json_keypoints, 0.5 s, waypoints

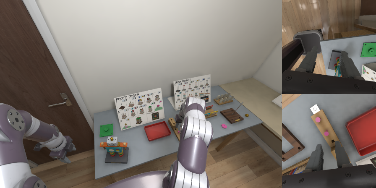R 443 -482 876, -1 1 -100, 33 94 0, 31. L 369 266 1058, -1 -1 -100, 95 -31 0, 55. Base. Head -17 43. Camera 22 -25 1739, 70 -21 -69, -29 -96 0
{"right": {"points": [443.8, -482.3, 995.9, 434.6, -505.8, 875.8, 451.3, -457.6, 876.0]}, "left": {"points": [369.4, 267.2, 1178.5, 404.1, 254.8, 1058.3, 333.3, 278.1, 1058.6]}, "base": [0.0, 0.0, 0.000], "head": [-0.299, 0.753]}

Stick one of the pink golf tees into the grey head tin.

{"right": {"points": [420.6, -476.8, 956.9, 411.4, -500.2, 836.8, 428.2, -451.9, 837.0]}, "left": {"points": [369.3, 267.3, 1178.5, 404.0, 254.8, 1058.4, 333.2, 278.1, 1058.6]}, "base": [0.0, -0.2, 0.000], "head": [-0.298, 0.753]}
